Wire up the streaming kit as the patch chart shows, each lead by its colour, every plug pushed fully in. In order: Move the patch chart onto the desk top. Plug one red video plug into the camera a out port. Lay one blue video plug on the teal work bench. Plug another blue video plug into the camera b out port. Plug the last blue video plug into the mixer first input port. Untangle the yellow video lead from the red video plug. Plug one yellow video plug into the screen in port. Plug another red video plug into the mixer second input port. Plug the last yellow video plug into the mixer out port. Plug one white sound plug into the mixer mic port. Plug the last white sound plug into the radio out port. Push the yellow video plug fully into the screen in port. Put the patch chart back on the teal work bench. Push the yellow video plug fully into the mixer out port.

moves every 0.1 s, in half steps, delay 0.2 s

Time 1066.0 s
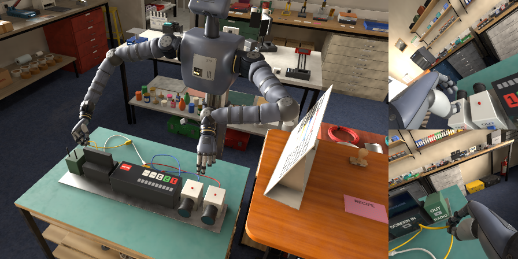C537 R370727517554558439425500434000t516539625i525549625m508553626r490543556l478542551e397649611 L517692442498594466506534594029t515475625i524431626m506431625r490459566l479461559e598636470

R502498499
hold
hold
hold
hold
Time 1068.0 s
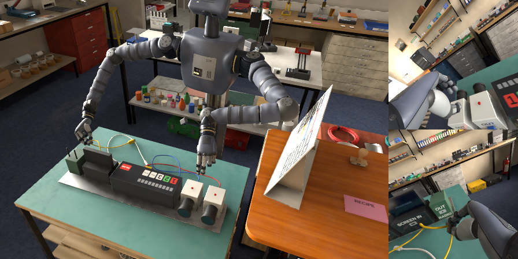C537 R375726518555556438425501434000t516539625i525549625m508553626r490543556l478542551e397647614 L517692442498594466506534594029t515475625i524431626m506431625r490459566l479461559e598636470

R530416497487492484500
R533418494487492484500
R537422494485492485500
R541424492485492485500
R544428490487492484500
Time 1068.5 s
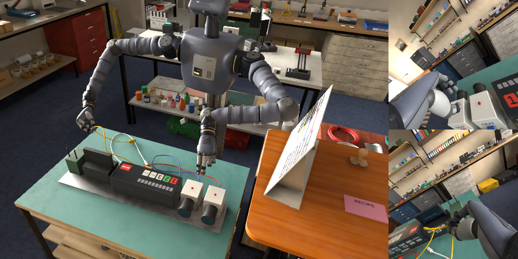C537 R383704517565541437430501429000t516539625i525549625m508552626r490543556l478542551e397637622 L517692442498594466506534594029t515475625i524431626m506431625r490459566l479461559e598636470

R547432486488492486500
R549438485488492486500
R551444484487492484500
R554446482489492483500
R558448480489492483500
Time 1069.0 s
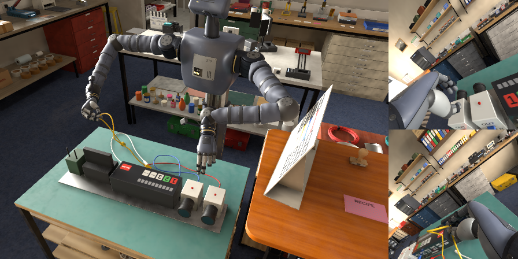C537 R397682514575522438436501423000t516539625i525549625m508552626r490543556l478542551e398632626 L517692442498594466506534594029t515475625i524431626m506431625r490459566l479461559e598636470

R560452481488492486500
R564454479490492485500
R565456477489492483500
R566456476489492483500
R566456476489492483500e493506479
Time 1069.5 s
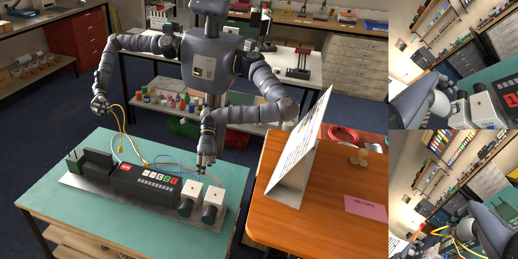C537 R413667508582504442442502418000t516539625i525549625m508552626r490543556l478542551e397632626 L517692442498594466506534594029t515475625i524431626m506431625r490459566l479461559e598636470

R565456477489492483500
R565452477489492483500
R561452479490492485500
R556450481490492485500
R546450484492492486500
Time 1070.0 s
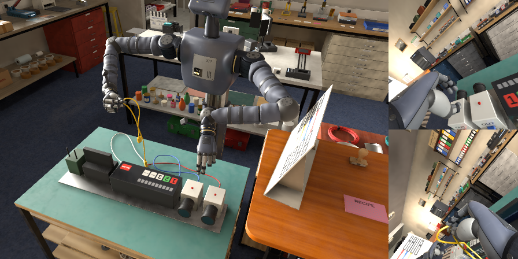C537 R431654502585485449449501414000t516539625i525549625m508552626r490543556l478542551e396635620 L517692442498594466506534594029t515475625i524431626m506431625r490459566l479461559e598636470

R535450488494492489500
R525446491494490489500
R519444492495490491500
R518442495495490491500
R516442496495490491500
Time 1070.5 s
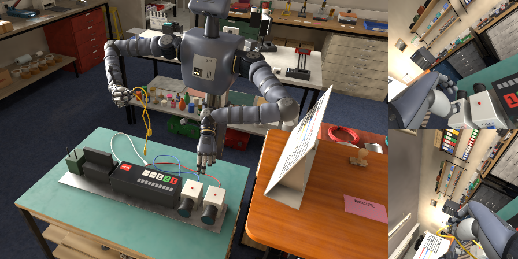C537 R443639498586471458456501410000t516539625i525549625m508552626r490543556l478542551e395637614 L517692442498594466506534594029t515475625i524431626m506431625r490459566l479461559e598636470

R512448496496492493500
R507458496497492495500
R504476498
hold
hold
